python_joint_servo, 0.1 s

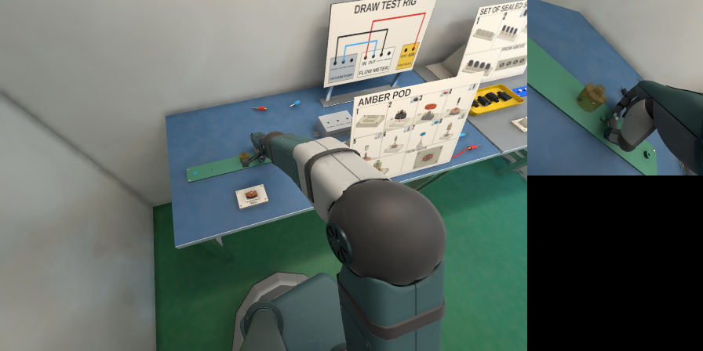R joints -81 36 97 7 0, 146 635 8, 1 5 -100, 16 99 5, 2, tips 17 33 107, 18 57 108, 7 44 69. Torso joints 491. Base. Head 64 60. Camera -31 233 625, 22 44 -87, 90 -44 0
arm.servo_j([-1.413, 0.636, 1.687, 0.120, 0.001])
arm.gripper.move(0.002)
arm.move_thumb(0.017, 0.033, 0.107)
arm.move_index(0.018, 0.057, 0.108)
arm.move_middle(0.007, 0.044, 0.069)
torso.move(0.491)
base.move(0.000, 0.000, 0.000)
head.move(1.115, 1.055)

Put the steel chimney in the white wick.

arm.servo_j([-1.414, 0.613, 1.689, 0.140, 0.002])
arm.gripper.move(0.000)
arm.move_thumb(0.018, 0.035, 0.106)
arm.move_index(0.018, 0.055, 0.107)
head.move(1.113, 1.054)
